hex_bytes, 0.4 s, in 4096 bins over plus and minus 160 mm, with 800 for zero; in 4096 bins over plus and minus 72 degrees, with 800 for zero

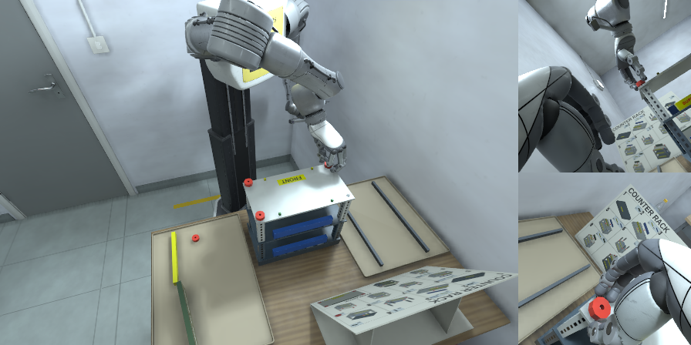R 210 597 636, 0 100 -1, 64 0 -77, 33, tips 15 26 134, 26 75 135, 7 76 135, -11 44 71. L 240 708 901, 17 42 -89, -8 91 41, 19, tips 12 -8 134, 22 -42 120, 5 -43 116, -11 -41 115. Base. Camera 871, -2 71 71, 100 2 0

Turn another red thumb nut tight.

80E7FC8007FD7FD7F7B3980280D8008097E08028007E78008008008007F9802801800800800D21800800800800800800800800800800800800800800800
